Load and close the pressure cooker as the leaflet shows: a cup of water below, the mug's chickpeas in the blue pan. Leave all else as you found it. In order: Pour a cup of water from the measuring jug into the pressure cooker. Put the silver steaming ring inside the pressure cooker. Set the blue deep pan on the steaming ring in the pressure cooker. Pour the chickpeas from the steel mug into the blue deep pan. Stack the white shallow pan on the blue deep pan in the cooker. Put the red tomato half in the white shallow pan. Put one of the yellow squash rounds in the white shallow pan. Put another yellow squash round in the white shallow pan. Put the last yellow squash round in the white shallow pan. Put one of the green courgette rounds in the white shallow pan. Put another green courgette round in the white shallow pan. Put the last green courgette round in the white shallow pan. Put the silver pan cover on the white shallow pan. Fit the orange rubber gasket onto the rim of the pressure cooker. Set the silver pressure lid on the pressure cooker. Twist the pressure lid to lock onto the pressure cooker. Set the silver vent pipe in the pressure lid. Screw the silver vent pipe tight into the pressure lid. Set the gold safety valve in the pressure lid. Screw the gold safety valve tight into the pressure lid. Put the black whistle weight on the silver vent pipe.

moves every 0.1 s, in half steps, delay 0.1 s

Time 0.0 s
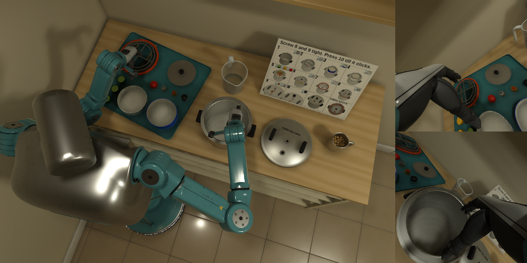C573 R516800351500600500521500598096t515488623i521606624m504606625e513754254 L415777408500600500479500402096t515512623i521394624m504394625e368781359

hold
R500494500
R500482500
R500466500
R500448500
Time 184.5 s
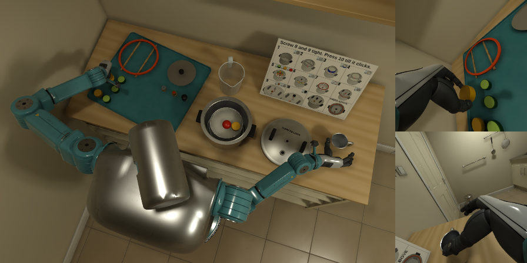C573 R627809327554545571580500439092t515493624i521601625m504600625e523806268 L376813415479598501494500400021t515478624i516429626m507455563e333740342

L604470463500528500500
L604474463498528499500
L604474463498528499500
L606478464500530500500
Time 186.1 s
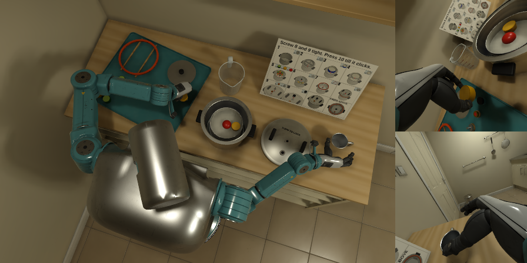C573 R627809327554545571579500439092t515493624i521601625m504600625e523806268 L469801383488598517419500441021t515478624i516429626m507455563e382749374

L606494464500528500500
L607492462500528500500
L607492462501530498500e591494499
L599492465501528498500
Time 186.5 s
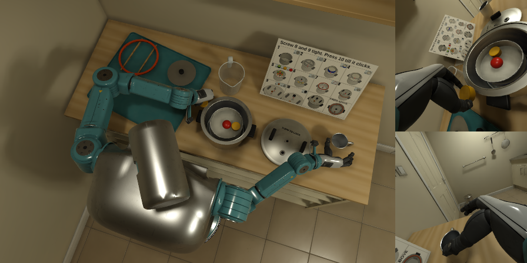C573 R627809327554545571579500439092t515493624i521601625m504600625e523806268 L489800376491598519410499457021t516478624i514429626m507455563e398750375

L588492470501524498500
L571494475500520500500
L548496483498514499500
L525498491
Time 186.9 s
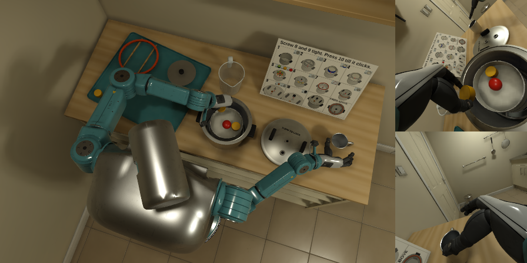C573 R627809327554545571580500439092t515493624i521601625m504600625e523806268 L506799370494598520404499473021t516478624i514429626m507455563e414748373

L508498497501502498500
L500500500
Lt499489498i502511498
hold
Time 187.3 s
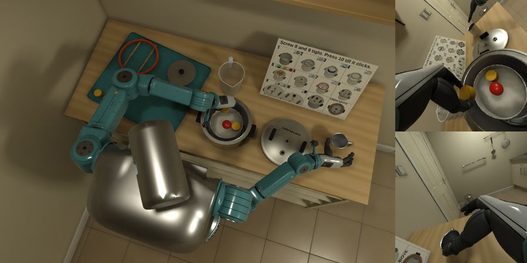C573 R627809327554545571580500439092t515493624i521601625m504600625e523806268 L508799369495598520403500474021t516478624i514429626m507455563e416748373

hold
L499510502
L499522502
L501540503
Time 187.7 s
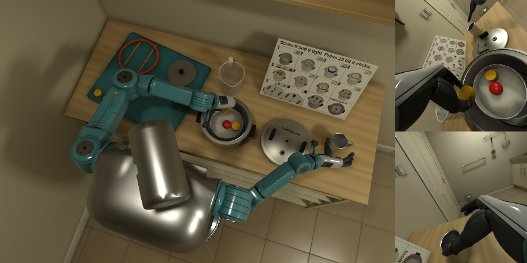C573 R627809327554545571580500439092t515493624i521601625m504600625e523806268 L508801370495598520403500474021t515478624i515429626m507455563e416750372

L501556503500502500500
L501566503e501528492
L498566504
L499554502
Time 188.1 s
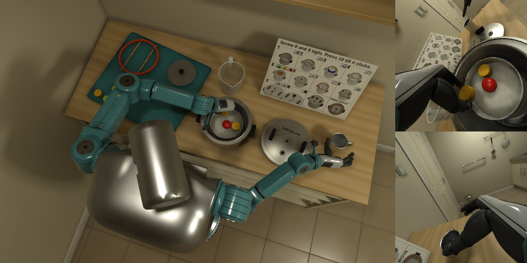C573 R627809327554545571580500439092t515493624i521601625m504600625e523806268 L508814370495598520403500475021t515478624i515429626m507455563e416756371

L500542500
L500532500
L501522498
L500512500
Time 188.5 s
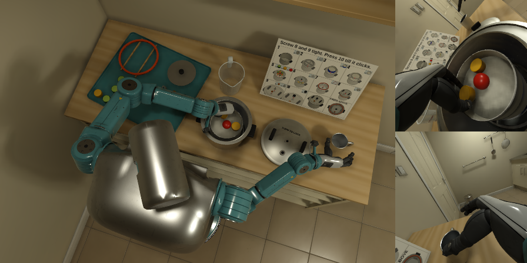C573 R627809327554545571580500439092t515493624i521601625m504600625e523806268 L508821370495598520403500475021t515478624i515429626m507455563e416759369

hold
hold
hold
Lt500494499i501506499
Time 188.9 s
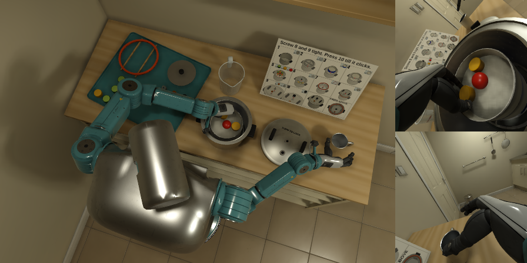C573 R627809327554545571580500439092t515493624i521601625m504600625e523806268 L508822370495598520403500475021t515478624i515429626m507455563e416760369

Lt501500500i500501500
Lt500501500i500499500
Lt500502500i500498500
Lt500502500i500498500
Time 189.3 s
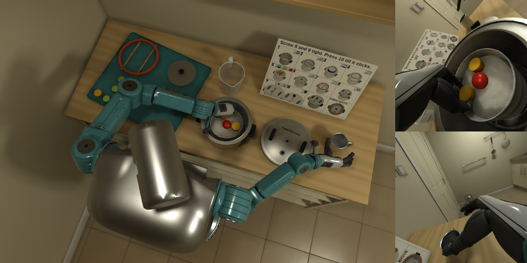C573 R627809327554545571580500439092t515493624i521601625m504600625e523806268 L508821370495598520403500475024t515480625i515428626m507455563e416760369

Lt500503500i500497500
Li500497500m500500501
Lt500501500i500498500m500501505
Lm500500506
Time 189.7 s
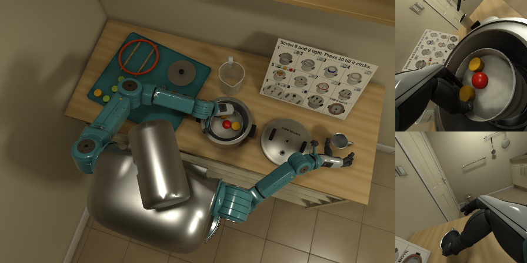C573 R627809327554545571580500439092t515493624i521601625m504600625e523806268 L508821370495598520403500475028t515483625i515424626m507456564e416760369

Lt500499500m500500506
Li500501500m500500506
Lm500501505
hold
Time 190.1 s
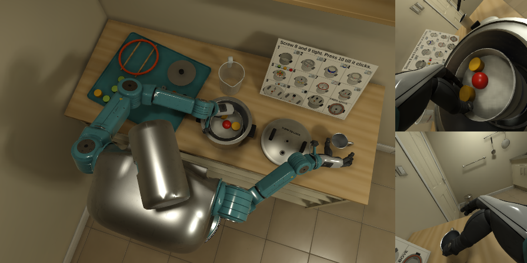C573 R627809327554545571580500439092t515493624i521601625m504600625e523806268 L508821370495598520403500475027t515482625i515424626m507456571e416760369

Lm500500502
hold
L500494500
L500484500
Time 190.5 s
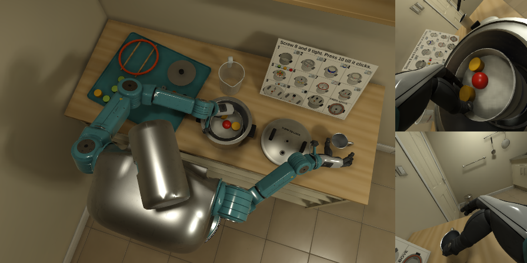C573 R627809327554545571580500439092t515493624i521601625m504600625e523806268 L508821370495598520403500475026t515482625i515425626m507456574e416760369

L500464500
L500442500
L491424501500496500500
L475414503498492499500e478452521
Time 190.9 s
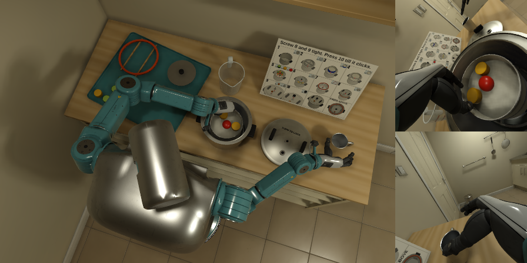C573 R627809327554545571580500439092t515493624i521601625m504600625e523806268 L508812370495598520403500475026t515482625i515425626m507456574e416757370

L449432509497484497500e452462521
L419466518497476497500
L398492527496470494500
L393502529496468494500
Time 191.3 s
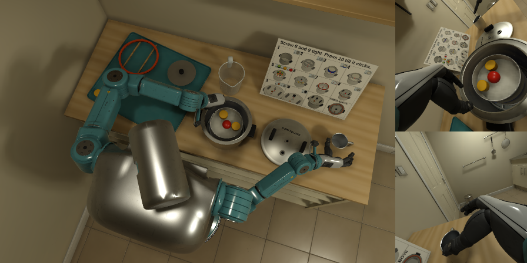C573 R627809327554545571580500439092t515493624i521601625m504600625e523806268 L492801374495598517409503459026t515482625i515425626m507456574e401751374

L393506527496468494500
L394506525496470494500e401502489
L393506527496470494500e401496483
L395504530496468494500e401494477
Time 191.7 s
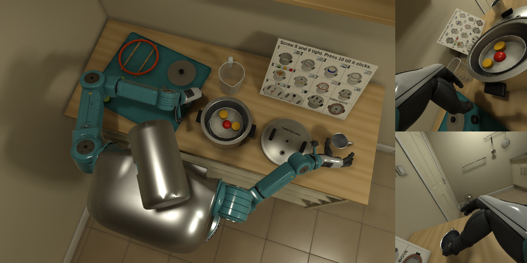C573 R627809327554545571580500439092t515493624i521601625m504600625e523806268 L472802379497599514419506442026t515482625i515425626m507456574e385753373

L395504530495468496500
L395502530495470496500
L395502528496470494500
L395502530498468495500
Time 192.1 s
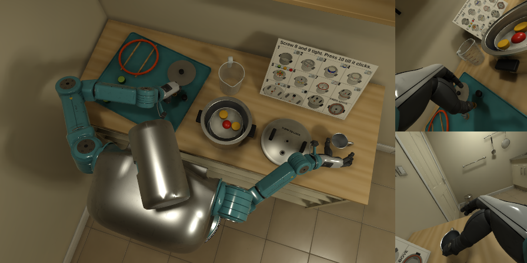C573 R627809327554545571580500439092t515493624i521601625m504600625e523806268 L450802385498599510434507425026t515482625i515425626m507456574e364751367

L395502530498468495500
L396502533496470494500e423468444
L394504532496470494500
L395506530496468494500
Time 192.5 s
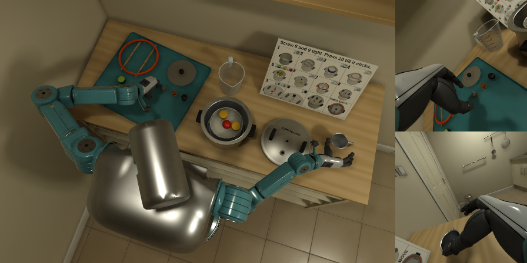C573 R627809327554545571580500439092t515493624i521601625m504600625e523806268 L425803392501600508456507411026t515482625i515425626m507456574e342745352

L395510528496468494500
L395516528496470494500
L395520528498470495500
L396524526496470494500
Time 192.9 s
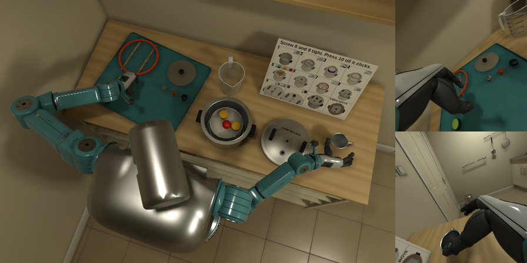C573 R627809327554545571580500439092t515493624i521601625m504600625e523806268 L406805397504600506475506403026t515482625i515425626m507456574e333740342

L397528524496470494500
L397532524498470495500
L398536523498470495500
L398538521496470494500
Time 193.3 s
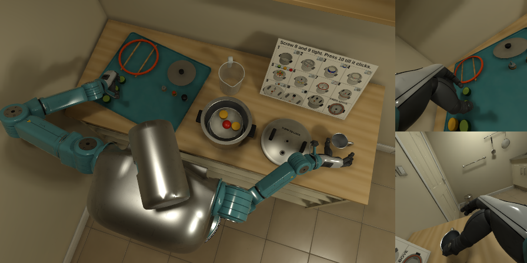C573 R627809327554545571580500439092t515493624i521601625m504600625e523806268 L384811402507600505497505400026t515482625i515425626m507456574e328736333

L399540519496470494500
L401542520498470495500
L408540518498472495500
L418534516498476495500
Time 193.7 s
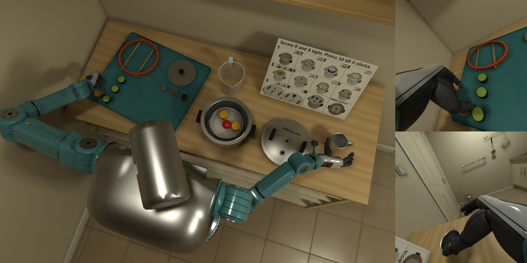C573 R627809327554545571580500439092t515493624i521601625m504600625e523806268 L363820406511599504519502402026t515482625i515425626m507456574e326734329

L436526513497482497500
L458518508498488499500
L477510503500492500500
L490504502
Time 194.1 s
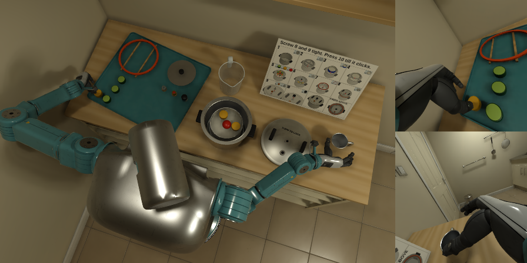C573 R627809327554545571580500439092t515493624i521601625m504600625e523806268 L350825409513599504531500405026t515482625i515425626m507456574e326735330

hold
hold
hold
hold
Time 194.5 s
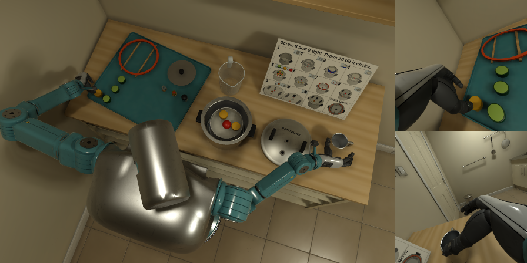C573 R627809327554545571580500439092t515493624i521601625m504600625e523806268 L350825409513599504531500405026t515482625i515425626m507456574e326735330

L501508498t500505500i500495500
L501520498
L501538498t500505500
L501550498
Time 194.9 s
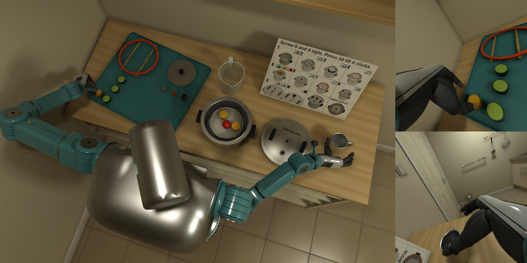C573 R627809327554545571580500439092t515493624i521601625m504600625e523806268 L350828409513599504531500405032t515485625i515421626m507456574e327736331

L499556497i500499500
L501552498
L500540500
L500526500
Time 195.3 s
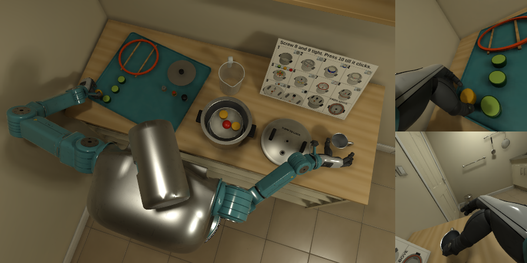C573 R627809327554545571580500439092t515493624i521601625m504600625e523806268 L350839408513599504531500405034t515487625i515420626m507456574e329741334

L500514500
hold
hold
hold
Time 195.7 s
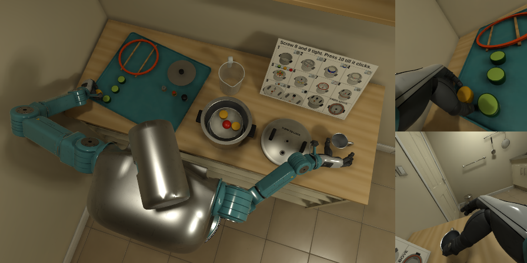C573 R627809327554545571580500439092t515493624i521601625m504600625e523806268 L350842408513599504531500405035t515487625i515420626m507456574e330743336

Lt500495500i500506500
hold
Lt500495500
Lt500495500i500507500
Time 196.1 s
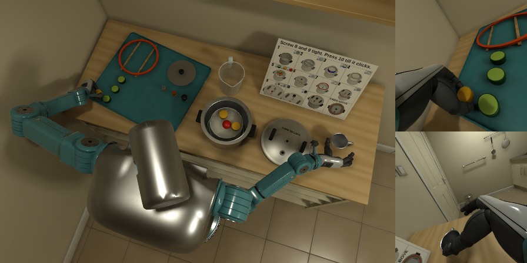C573 R627809327554545571580500439092t515493624i521601625m504600625e523806268 L350842408513599504531500405028t515483625i515425626m507456574e330743336

Lt500496500i500507500
Lt500496500i500507500
Lt500499499i501504499
Lt500494499i501507498m500500499
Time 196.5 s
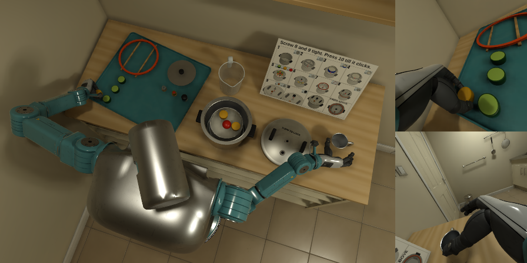C573 R627809327554545571580500439092t515493624i521601625m504600625e523806268 L350842408513599504531500405024t515481625i515429626m507456574e330743336

Lt500490498i501510497m500500497
Lt501488498i501510498
Lt501488498m500500497
Lm500500497
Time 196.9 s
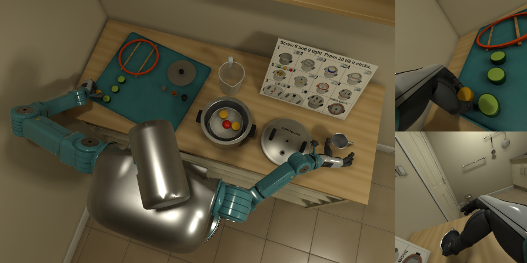C573 R627809327554545571580500439092t515493624i521601625m504600625e523806268 L350842408513599504531500405023t515481624i515431625m507456571e330743336

Li501510498m500500497
Lm500500497
hold
Lm500500497
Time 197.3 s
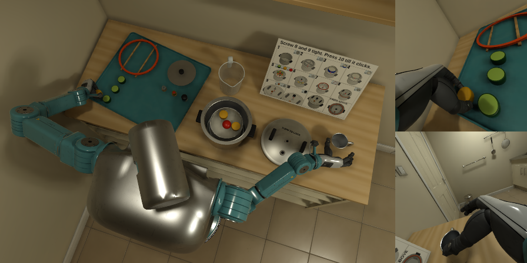C573 R627809327554545571580500439092t515493624i521601625m504600625e523806268 L350842408513599504531500405022t515480624i515430625m507456568e330743336

L500494500
L500484500m500500497
L500462500
L500440500
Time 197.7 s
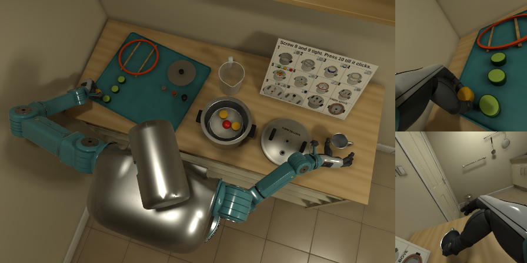C573 R627809327554545571580500439092t515493624i521601625m504600625e523806268 L350839408513599504531500405022t515480624i515430625m507456565e330743335

L498424499m500499498
L500420500
L500432500
L500454500
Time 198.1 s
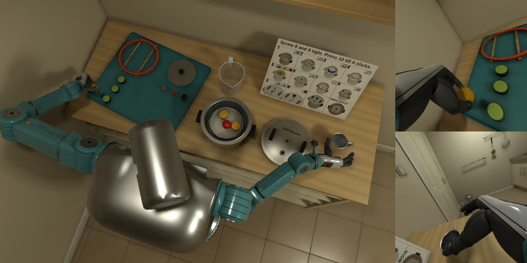C573 R627809327554545571580500439092t515493624i521601625m504600625e523806268 L350824409513599505531500405023t515480624i515430625m507455563e326735330

L500476500
hold
L500498500
hold
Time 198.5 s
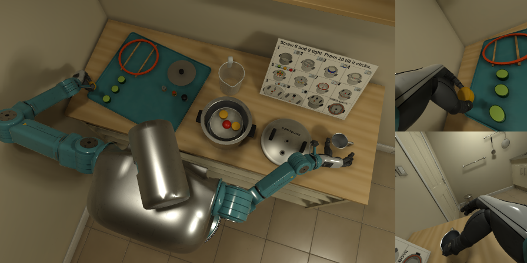C573 R627809327554545571580500439092t515493624i521601625m504600625e523806268 L350819408513599504531500405023t515480624i515430625m507455562e325732327

hold
L508498497500504500500
L518494494500510500500
L533488488500518500500
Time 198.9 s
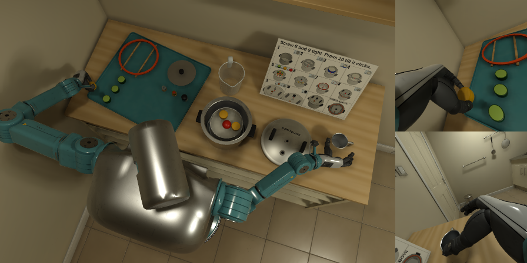C573 R627809327554545571580500439092t515493624i521601625m504600625e523806268 L352818408513599504528500404023t515480624i515430625m507455562e325732327

L549484481500526500500
L564480477500532500500
L573476474500536500500
L576476473498538499500
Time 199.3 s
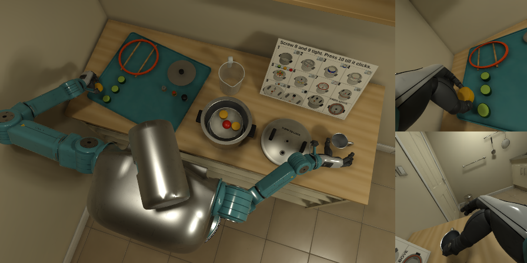C573 R627809327554545571580500439092t515493624i521601625m504600625e523806268 L362815404513599502510500401023t515480624i515430625m507455562e325730326

L577476471498538499500
L577476471500538500500
L576476473501538498500
L576478473499540497500
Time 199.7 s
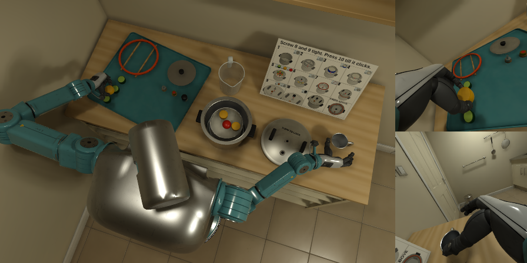C573 R627809327554545571580500439092t515493624i521601625m504600625e523806268 L381809397513599497479500402023t515480624i515430625m507455562e325730326

L577480471498540499500
L577482471500538500500
L577484471500538500500
L576486473500538500500
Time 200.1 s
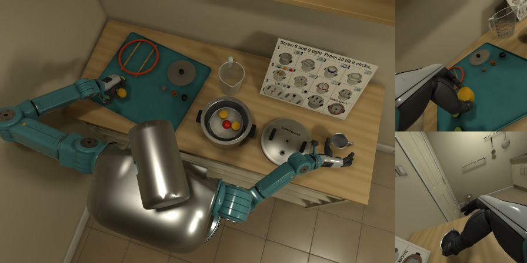C573 R627809327554545571580500439092t515493624i521601625m504600625e523806268 L395806392512599494455500411023t515480624i515430625m507455562e326731328

L576488473498538499500
L576490473498538499500
L576492473500538500500
L577494471501538498500
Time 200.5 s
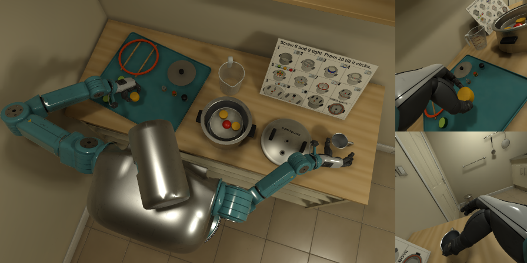C573 R627809327554545571580500439092t515493624i521601625m504600625e523806268 L413803385509599490430499429023t515480624i515430625m507455562e330739337

L577496471501538498500e531528545
L577498471500538500500
L576498473500538500500
L577500471498538499500
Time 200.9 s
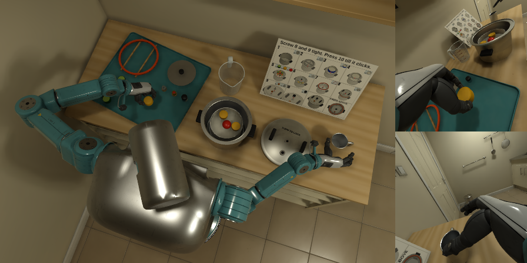C573 R627809327554545571580500439092t515493624i521601625m504600625e523806268 L427803379507599488414500449023t515480624i515430625m507455562e335744345

L577498471498538499500
L577500471500538500500
L576498473500538500500
L577498471500538500500
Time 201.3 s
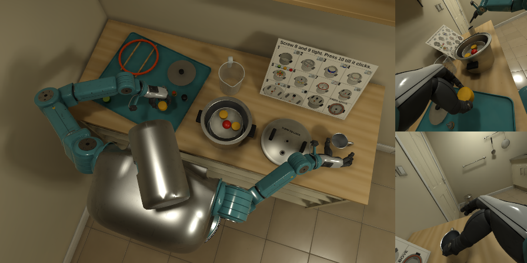C573 R627809327554545571580500439092t515493624i521601625m504600625e523806268 L443802373503599486403500474023t515480624i515430625m507455562e347751355

L577498471500538500500
L577496471501538498500
L577496471501538498500
L577496471500538500500
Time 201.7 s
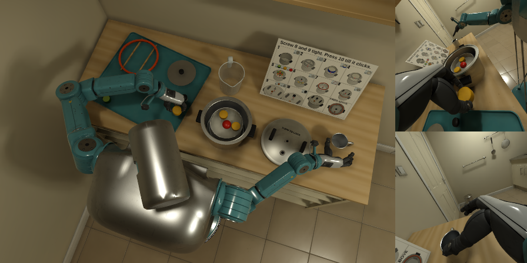C573 R627809327554545571579500439092t515493624i521601625m504600625e523806268 L459802367500599486400500503023t515480624i515430625m507455562e363756365

L577496471500538500500e591502531
L577494471500538500500
L577494471500538500500
L577494471500538500500
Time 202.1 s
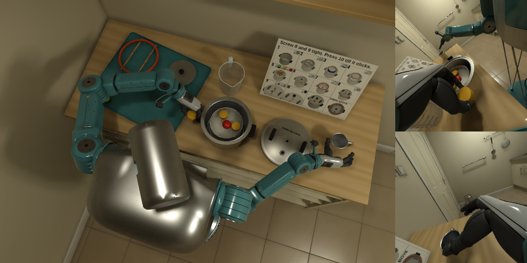C573 R627809327554545571579500439092t515493624i521601625m504600625e523806268 L476801361495599487405500531023t515480624i515430625m507455562e382757371

L577494471501538498500
L575494470501538498500
L575494470500536500500
L569494474500532500500
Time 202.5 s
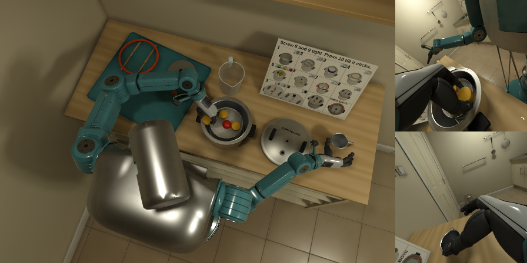C573 R627809327554545571579500439092t515493624i521601625m504600625e523806268 L492800355492599488417500556023t515480624i515430625m507455562e403757372

L559496479500528500500
L541496485501520498500
L524498490501512498500
L510498496500506500500
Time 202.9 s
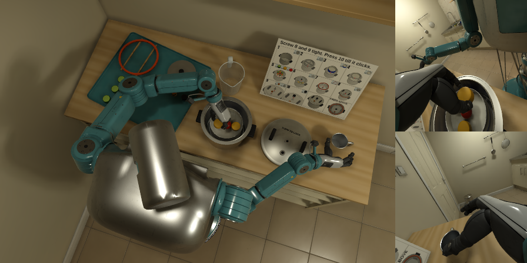C573 R627809327554545571580500439092t515493624i521601625m504600625e523806268 L502799351490599490429500570023t515480624i515430625m507455562e421756369

L503500499500502500500
hold
Lt502489499
L500500500
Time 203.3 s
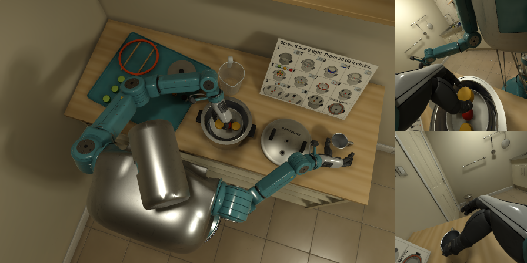C573 R627809327554545571580500439092t515493624i521601625m504600625e523806268 L503799351490599490430500571023t515480624i515430625m507455562e423756368

hold
hold
L502510501
L502522501
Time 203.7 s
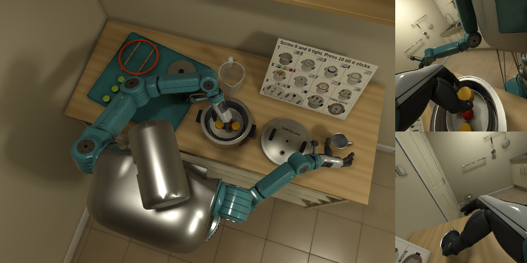C573 R627809327554545571580500439092t515493624i521601625m504600625e523806268 L503799351490599490430500571023t516480625i515430625m507455562e423756368

L501540503
L499556502e501520492
L498566499
L498566499
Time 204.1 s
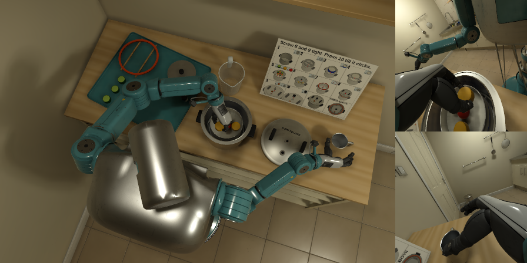C573 R627809327554545571580500439092t515493624i521601625m504600625e523806268 L503810351490599490430500571023t516480625i515430625m507455562e423760366

L498554499
L500542500
L500530500
L500522500
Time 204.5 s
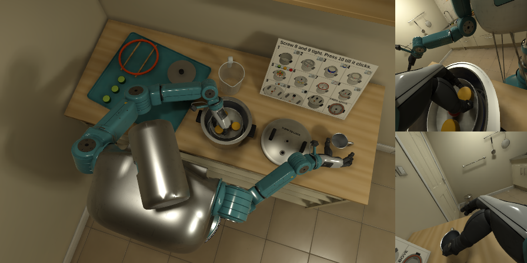C573 R627809327554545571580500439092t515493624i521601625m504600625e523806268 L503819351490599490430500571023t516480625i515430625m507455562e424764364

L500512500
hold
Lt500489498i502511498
hold
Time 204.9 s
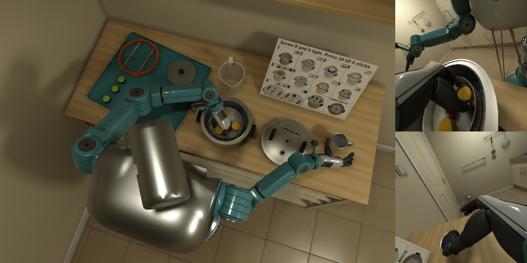C573 R627809327554545571580500439092t515493624i521601625m504600625e523806268 L503821351490599490430500571023t516480625i515430625m507455562e424766363

Lt500492498i501508498
L500500500t500497500i500503500
Lt500501500i499500500
Li500499500
